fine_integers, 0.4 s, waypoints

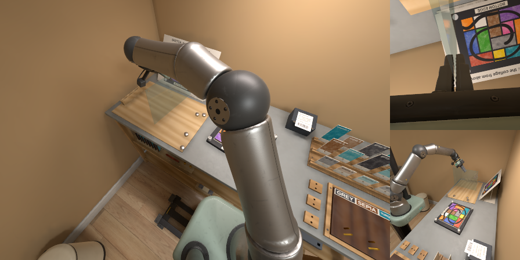R 425 569 298, 65 2 -76, 12 99 12, 3. Base. Camera -6 188 690, 49 30 -82, 53 -85 0
42533,56913,29835,2016,24241,962,272,0,0,0

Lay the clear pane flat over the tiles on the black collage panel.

41445,48463,26694,8509,21591,3434,41,1,-8,1
